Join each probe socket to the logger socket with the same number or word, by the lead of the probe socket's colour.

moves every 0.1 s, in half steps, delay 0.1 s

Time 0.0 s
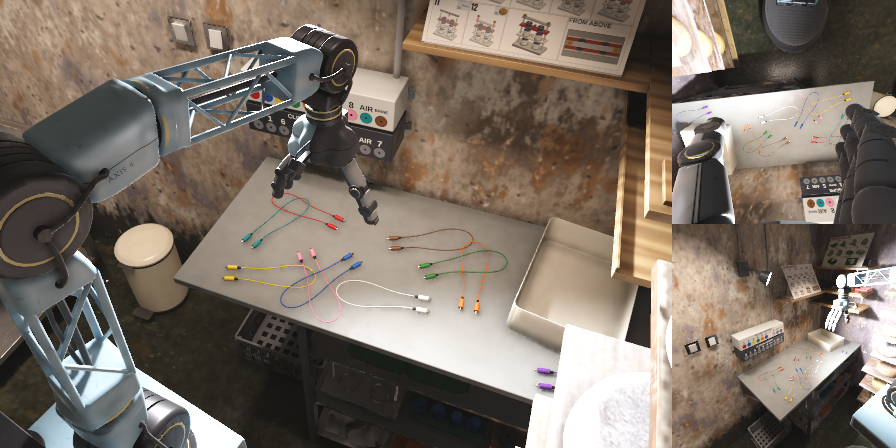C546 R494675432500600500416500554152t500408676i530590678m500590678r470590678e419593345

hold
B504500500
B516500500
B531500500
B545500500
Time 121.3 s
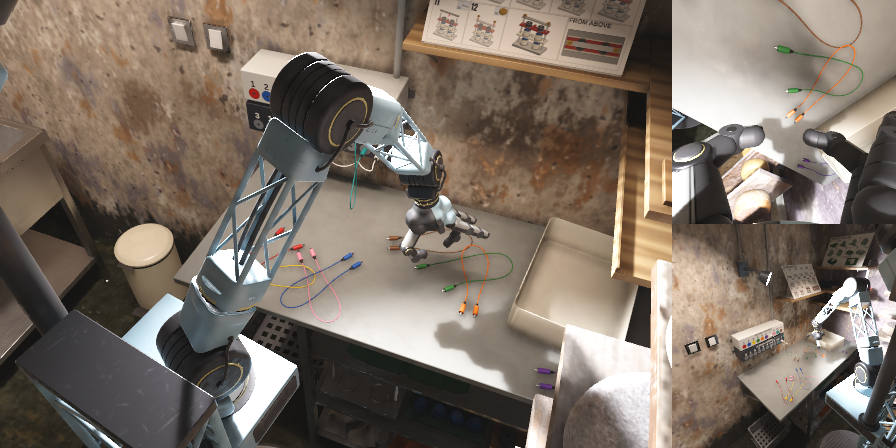C546 R562767475521598495594482529046t500464658i530625657m500534660r470625657e496615418

R549562449505574517500
R544556453506566515500
R533552464504548509500
R520546479502530506500
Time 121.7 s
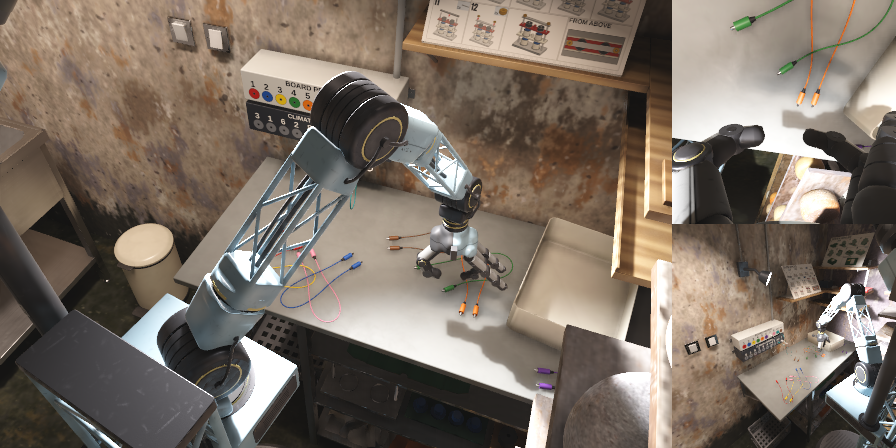C546 R571780465504599490597494477046t500464658i530625657m500534660r470625657e509625421

R508542493
R501536497
R498520501502500499500
hold
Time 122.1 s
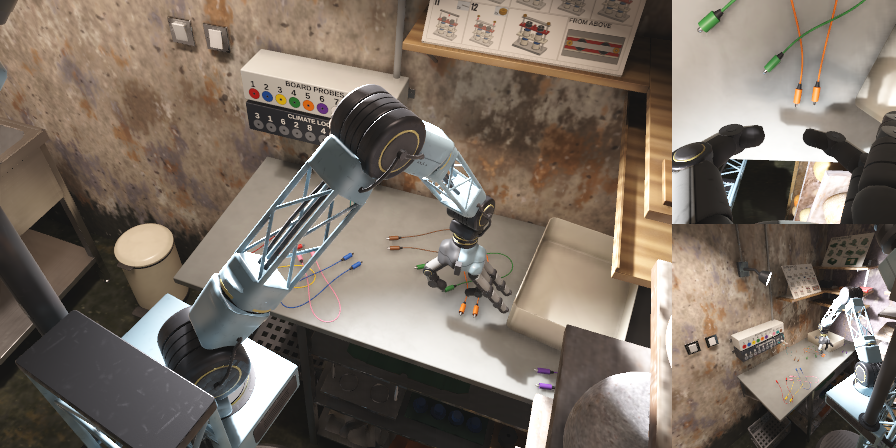C546 R574789462499600490593497464046t500464658i530625657m500534660r470625657e515631423

hold
hold
R493522488505506496500
R489544477510510494500
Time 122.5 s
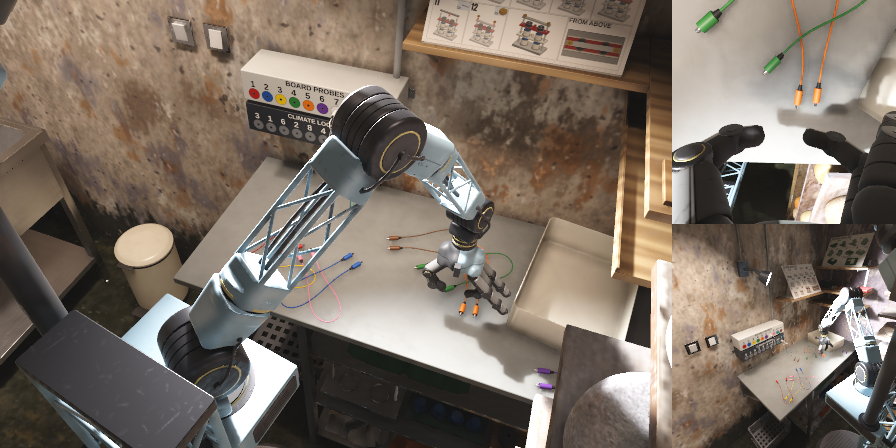C546 R574790462500600491593497464046t500464658i530625657m500534660r470625657e516631423

R492570475511510496500
R503582486507508497500e542542503
R519582505504504499500
R532564526
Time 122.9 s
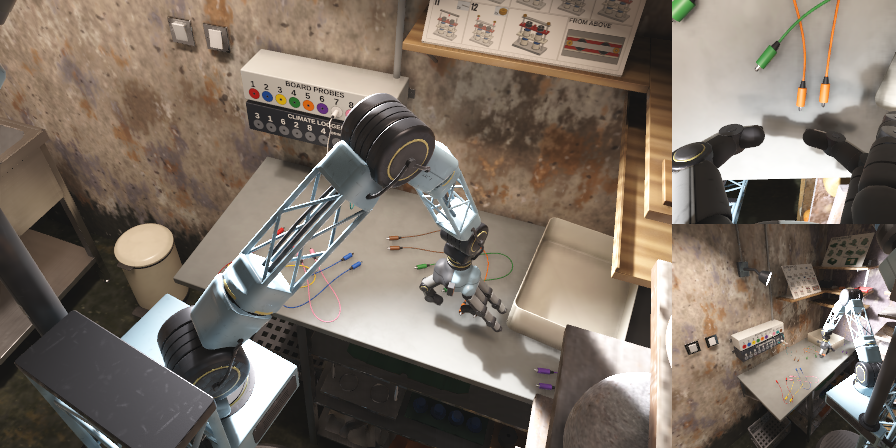C546 R572803458502600497590497457046t500464658i530625657m500534660r470625657e521636422

R532536539
R525514542i500502498
R518500534i500501499
R510498526
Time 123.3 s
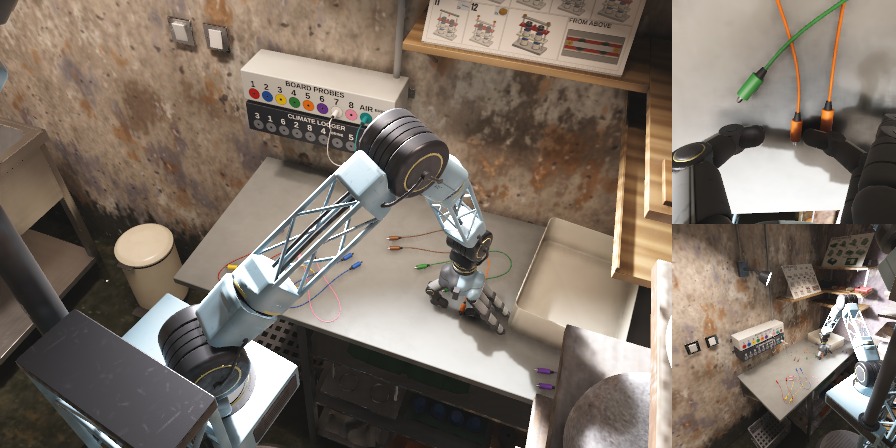C546 R578812465502600498590497457046t500464658i530625657m500534660r470625657e527646427

R504500516
R500500504
R497500493
R496500489
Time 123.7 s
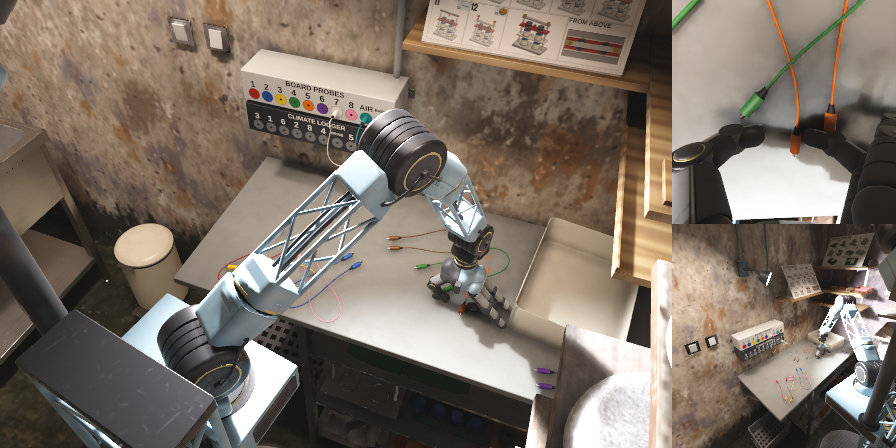C546 R580812469503600498590497457046t500464658i530624658m500534660r470625657e527647429

R496502491
R499504496
hold
R500504500
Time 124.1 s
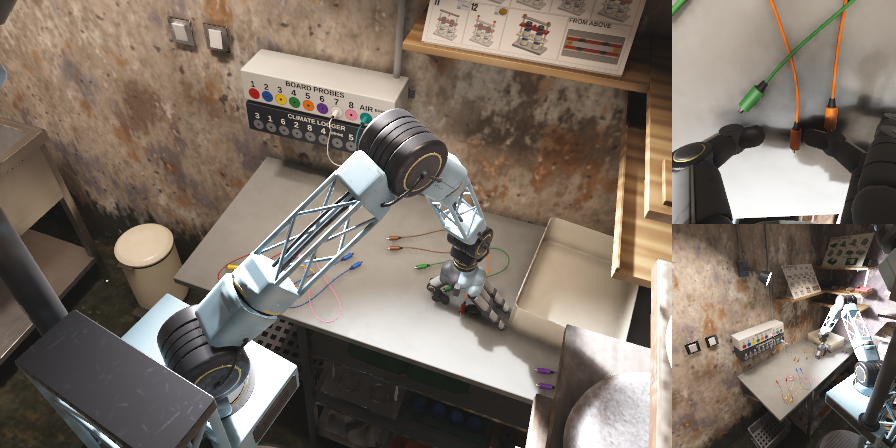C546 R579812467503600498590497457046t500464657i530624658m500534660r470625657e527646428

hold
Rt500502501i500501499m500497500
Rt500505501m500495500
Rt500507501
Rm500495501
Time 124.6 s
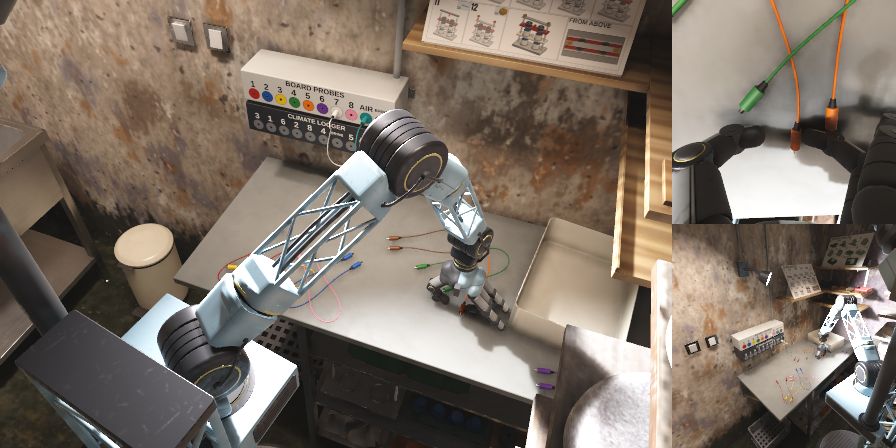C546 R579812467502600498590497457043t500466657i530623658m500532660r470625657e527647428

Rm500495500
Rt500503500m500495500
Rt500502501m500495500
Rt500503501m500495500
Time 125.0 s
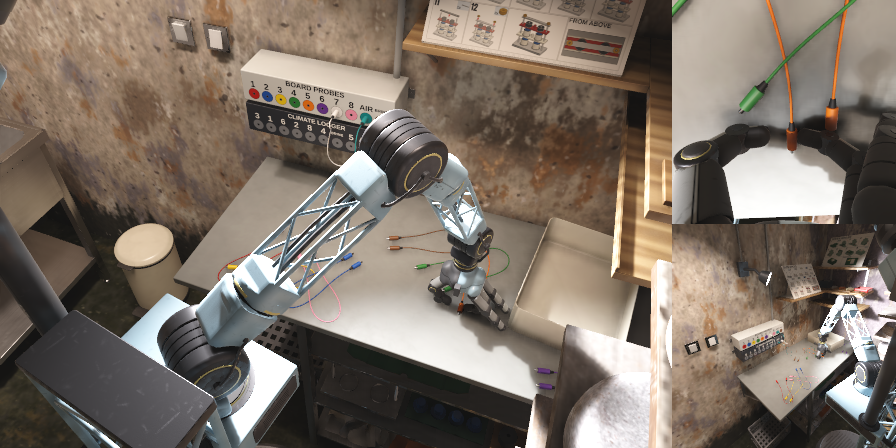C546 R579812467503600498590497457032t500471657i530623659m500526660r470625657e527647428

Rm500495500
Rt500503500m500495500
Rt500504500m500495500
Rm500495500
